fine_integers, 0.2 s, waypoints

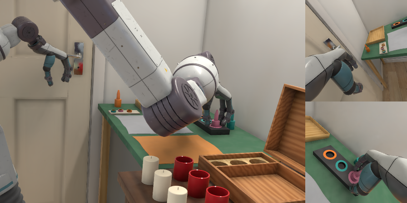R 746 -257 843, 1 -1 -100, 96 -29 1, 50, tips 22 21 153, 34 92 155, 9 91 155. L 428 327 929, 14 2 -99, -99 -8 -14, 58, tips 22 -19 153, 30 -97 155, 6 -97 155. Base. Camera -432 -942 1198, 74 64 -22, 66 -74 8
74631,-25679,84327,25136,18701,-3,4979,2154,2086,15322,3361,9160,15475,861,9051,15489,42798,32694,92910,-22322,20517,-1413,5784,2170,-1910,15268,2982,-9727,15460,594,-9740,15470,0,0,0

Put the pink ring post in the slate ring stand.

74769,-25713,86727,25136,18701,-3,4807,2154,2386,15322,3340,8999,15475,861,9004,15493,42812,32692,92954,-22315,20512,-1416,5795,2180,-1887,15268,2962,-9709,15418,593,-9687,15429,-4,1,-1
